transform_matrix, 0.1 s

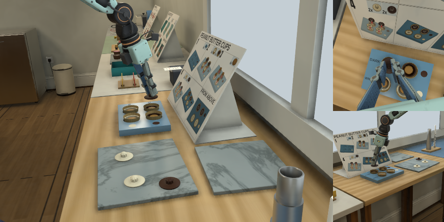R 627 168 98, 32 5 -94, 15 -99 0, 16. Camera 149 -833 436, 44 82 -36, 87 -49 -5
matrix: 0.934 0.148 0.325 0.627 0.140 -0.989 0.047 0.168 0.328 0.001 -0.945 0.098; gripper: 0.016

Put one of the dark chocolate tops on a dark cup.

matrix: 0.931 0.158 0.328 0.628 0.149 -0.987 0.051 0.174 0.332 0.002 -0.943 0.098; gripper: 0.013
